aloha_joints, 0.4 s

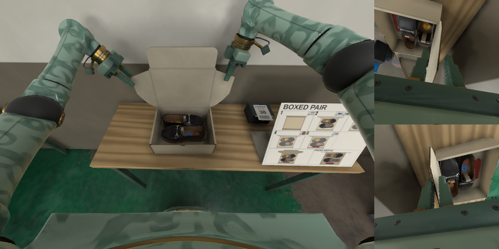R joints 100 21 -89 50 135 -109 -25, 623 -170 1067, -1 18 -98, -100 -1 1, 10. L joints 75 26 -32 49 123 -127 -30, 620 242 1048, 1 -58 -82, 100 1 1, 30. Torso joints 350. Base. Head 0 53. Camera 136 0 1377, 60 0 -80, 0 -100 0
[1.309, 0.454, -0.563, 0.856, 2.146, -2.223, -0.530, 0.27, 1.747, 0.360, -1.545, 0.878, 2.363, -1.907, -0.438, 0.09, 0.350, 0.000, 0.000, 0.000, 0.000, 0.931]

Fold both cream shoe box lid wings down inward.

[1.309, 0.454, -0.563, 0.857, 2.147, -2.223, -0.529, 0.00, 1.748, 0.361, -1.546, 0.879, 2.362, -1.907, -0.437, 0.00, 0.350, 0.000, 0.000, 0.000, 0.000, 0.931]
